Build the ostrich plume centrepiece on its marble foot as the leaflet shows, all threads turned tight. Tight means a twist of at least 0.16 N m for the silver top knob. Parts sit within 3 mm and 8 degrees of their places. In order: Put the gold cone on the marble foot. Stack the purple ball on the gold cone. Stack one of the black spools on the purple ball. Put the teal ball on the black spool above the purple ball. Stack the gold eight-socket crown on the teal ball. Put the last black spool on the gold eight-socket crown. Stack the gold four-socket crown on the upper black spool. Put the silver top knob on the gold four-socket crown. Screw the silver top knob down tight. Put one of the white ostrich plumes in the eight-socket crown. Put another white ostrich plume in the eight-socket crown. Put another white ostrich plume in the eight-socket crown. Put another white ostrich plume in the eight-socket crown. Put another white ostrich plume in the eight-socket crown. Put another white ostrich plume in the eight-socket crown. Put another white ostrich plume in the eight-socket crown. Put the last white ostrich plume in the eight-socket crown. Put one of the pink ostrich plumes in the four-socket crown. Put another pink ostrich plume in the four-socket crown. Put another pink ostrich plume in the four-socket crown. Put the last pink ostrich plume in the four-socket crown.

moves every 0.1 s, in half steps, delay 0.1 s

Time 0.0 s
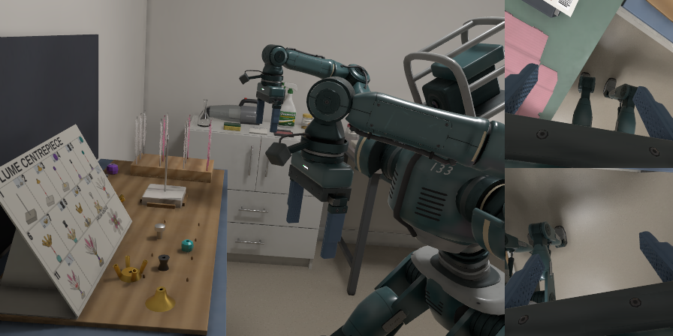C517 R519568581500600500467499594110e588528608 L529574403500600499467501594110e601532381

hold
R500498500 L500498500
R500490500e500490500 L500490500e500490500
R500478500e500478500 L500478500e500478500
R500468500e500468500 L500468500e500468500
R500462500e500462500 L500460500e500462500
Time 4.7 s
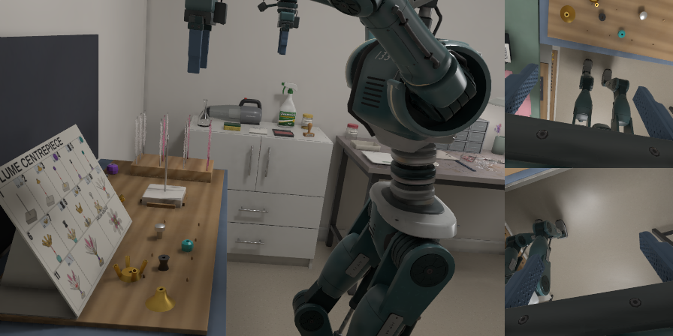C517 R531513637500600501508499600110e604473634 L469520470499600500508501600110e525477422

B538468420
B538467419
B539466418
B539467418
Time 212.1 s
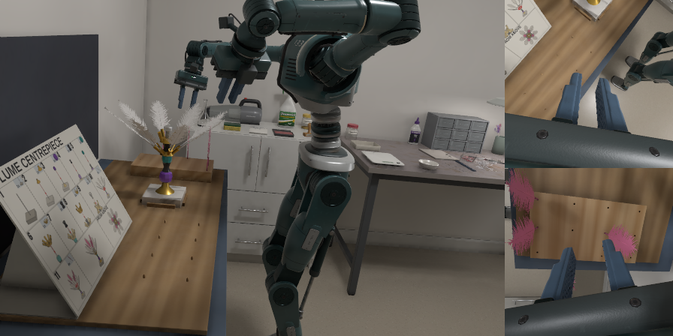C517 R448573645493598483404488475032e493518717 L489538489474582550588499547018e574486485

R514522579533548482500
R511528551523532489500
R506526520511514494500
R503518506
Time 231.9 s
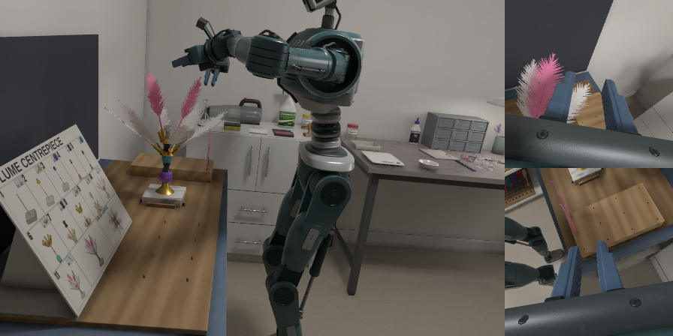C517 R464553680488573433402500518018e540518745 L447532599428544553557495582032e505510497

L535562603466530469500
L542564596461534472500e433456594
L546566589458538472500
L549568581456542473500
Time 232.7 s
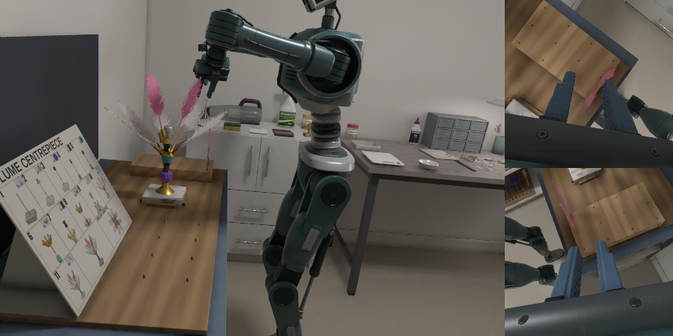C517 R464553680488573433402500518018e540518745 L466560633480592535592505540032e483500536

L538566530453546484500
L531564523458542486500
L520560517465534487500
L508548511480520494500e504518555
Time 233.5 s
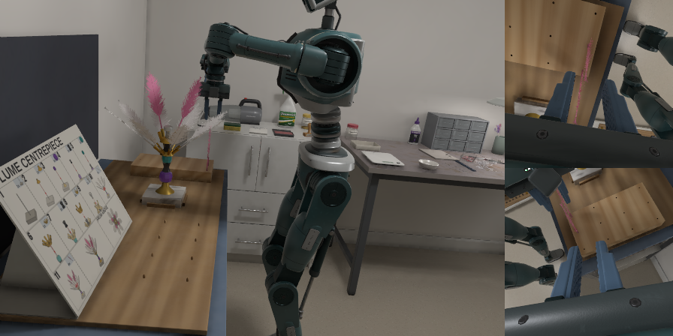C517 R464553680488573433402500518018e540518745 L473580640500600499600500501032e480508567

L500502500
L500516500
L500532500
L500548500
L500560500
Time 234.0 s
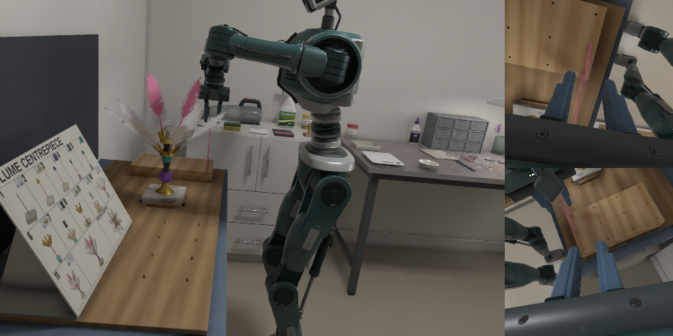C517 R464553680488573433402500518018e540518745 L473583640500600500600500501032e480510567

L500560500
L500552500
L500538500e501518510
L500526500e501508507
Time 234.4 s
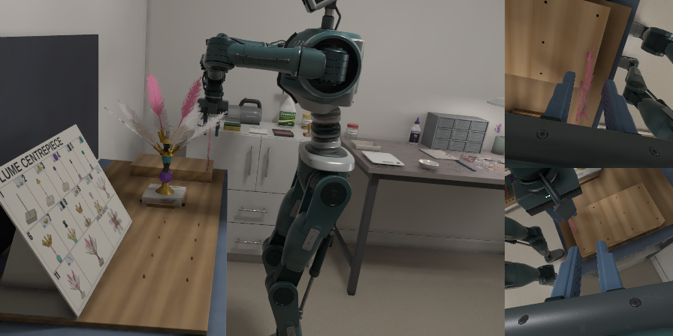C517 R464553680488573433402500518018e540518745 L473597640500600500600500502032e480518569

L500512500
hold
hold
L500500500500500500468
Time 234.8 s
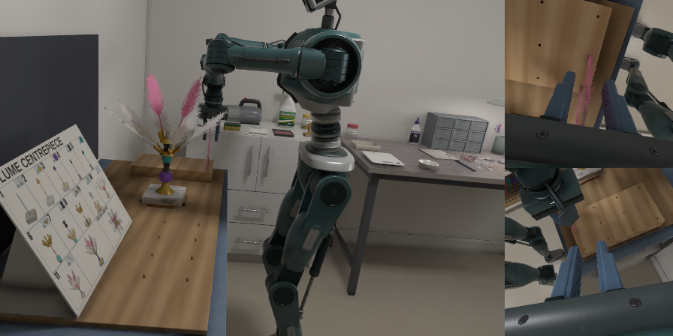C517 R464553680488573433402500518018e540518745 L473599641500600500600500501032e480519570

hold
hold
hold
hold
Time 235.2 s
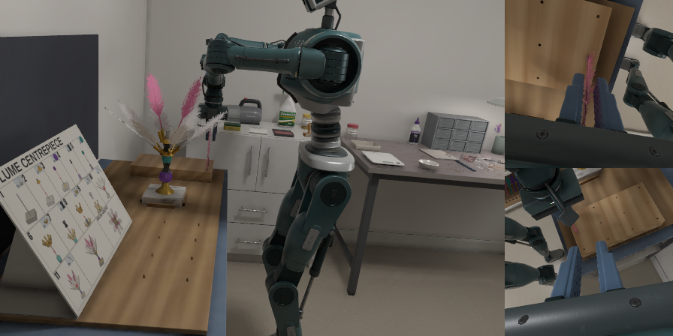C517 R464553680488573433402500518018e540518745 L473599641500600500600500501004e480519570

hold
hold
hold
L500488500
L500472500
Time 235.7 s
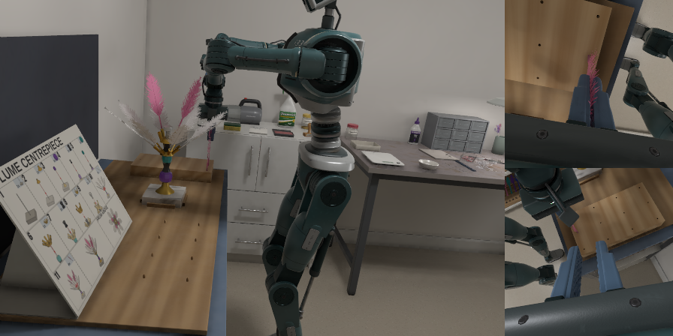C517 R464553680488573433402500518018e540518745 L473599641500600500600500501001e480519570

L500456500
L500444500
L500440500
L497436500
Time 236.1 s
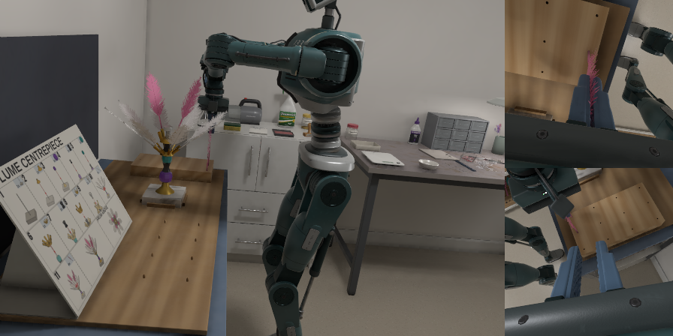C517 R464553680488573433402500518018e540518745 L474590640500600500600500501001e480514568

L494420497e503450489
L490402493501498499500
L482394487503494497500
L475394480501492496500
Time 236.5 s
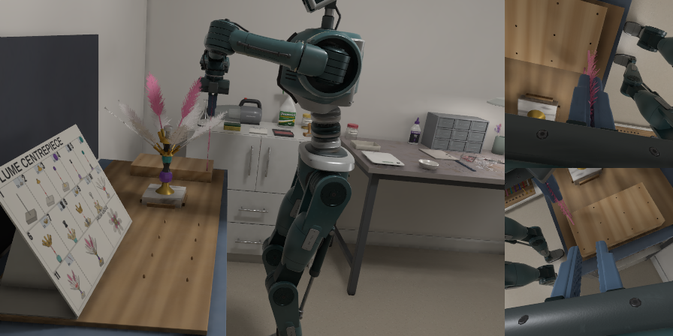C517 R464553680488573433402500518018e540518745 L472570639500600501600500503001e481502564

L468396473503490494500
L465398467504488496500e509454469
L461402460506486494500e510456468
L459408456504486493500
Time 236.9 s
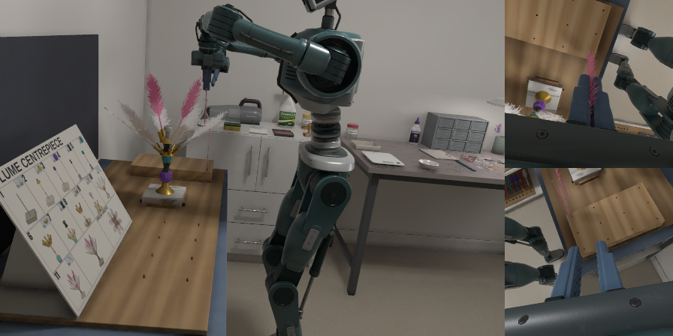C517 R464553680488573433402500518018e540518745 L465547633503600503599496511001e483492557

L455412449506484492500
L455418440506482492500
L455428432504480490500
L455438423506478489500e509480463
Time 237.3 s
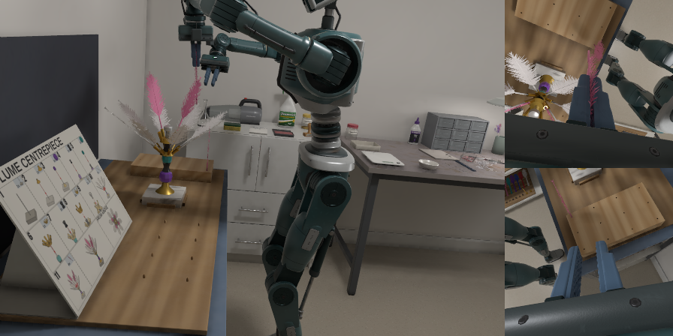C517 R464553680488573433402500518018e540518745 L456530623508599508597490522001e484489551

L454452414507476487500
L457470405507476487500
L458490401506476486500
L462506399504476484500
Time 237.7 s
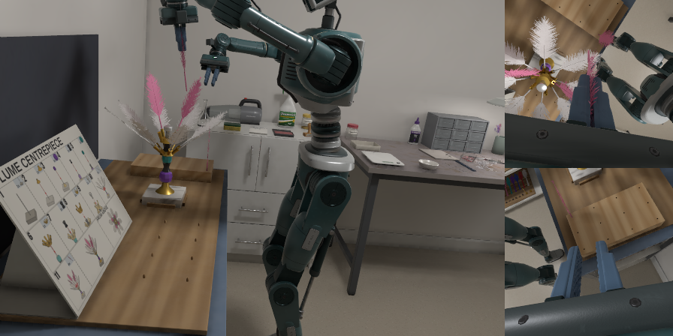C517 R464553680488573433402500518018e540518745 L446519604515598515591480537001e486487541

L465522399503478486500e506520452
L467534404504478487500e507522453
L468544405503480489500e506526458
L471554408501482487500
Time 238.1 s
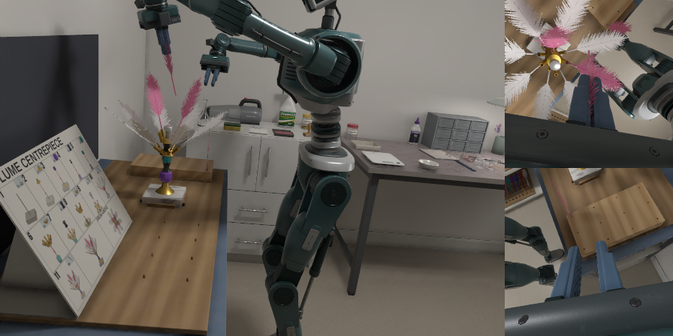C517 R464553680488573433402500518018e540518745 L437524580523594523578468553001e487493529

L471562414501482487500
L471564419503484489500
L475562429501486490500
L482558445500490492500
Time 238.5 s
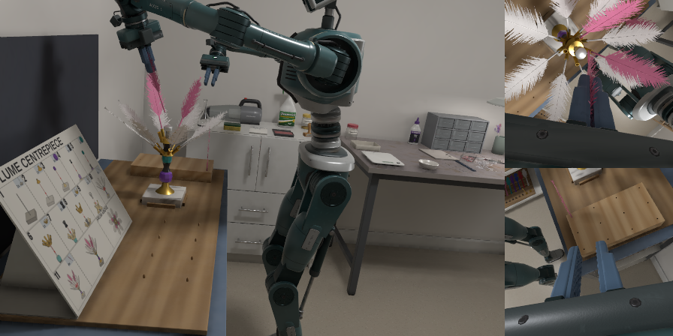C517 R464553680488573433402500518018e540518745 L431537562529591528568459561001e486502525

L489546466499494496500
L494530486
L499516496
hold
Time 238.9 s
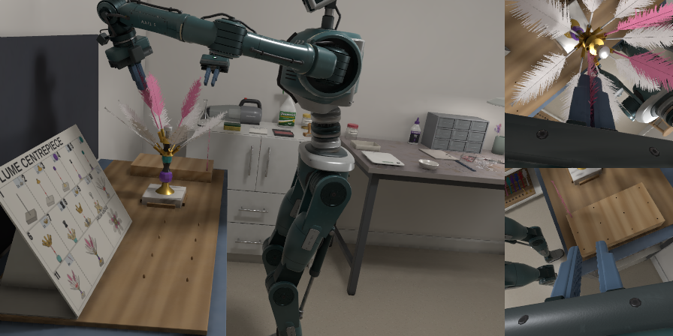C517 R464553680488573433402500518018e540518745 L429546555531591529564458564001e486506525

hold
hold
L501500501
L501504501
L501508504
